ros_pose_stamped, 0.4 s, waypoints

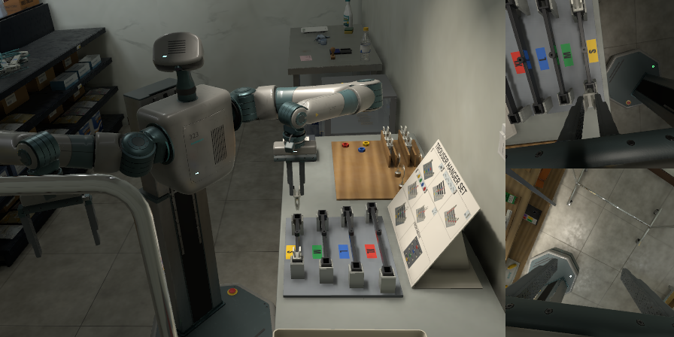R 221 -568 283, 0 0 -100, -54 -84 0, 128. L 406 102 175, 0 1 -100, -79 -61 0, 22. Base. Camera 1255 -946 974, -62 63 -47, 74 67 -8
right_pose: {position: {x: 0.2206, y: -0.5676, z: 0.2829}, orientation: {x: 0.960, y: -0.280, z: 0.000, w: 0.002}}
right_gripper: {position: 0.1280}
left_pose: {position: {x: 0.4058, y: 0.1018, z: 0.1748}, orientation: {x: -0.897, y: 0.442, z: 0.002, w: 0.003}}
left_gripper: {position: 0.0215}
base: {forward: 0.0000, left: 0.0000, turn_left: 0.000}

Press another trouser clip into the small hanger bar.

right_pose: {position: {x: 0.2205, y: -0.5664, z: 0.2834}, orientation: {x: 0.960, y: -0.280, z: 0.000, w: 0.002}}
left_pose: {position: {x: 0.4042, y: 0.0986, z: 0.1582}, orientation: {x: -0.897, y: 0.442, z: 0.000, w: 0.000}}
left_gripper: {position: 0.0000}
base: {forward: 0.0000, left: -0.0001, turn_left: 0.000}
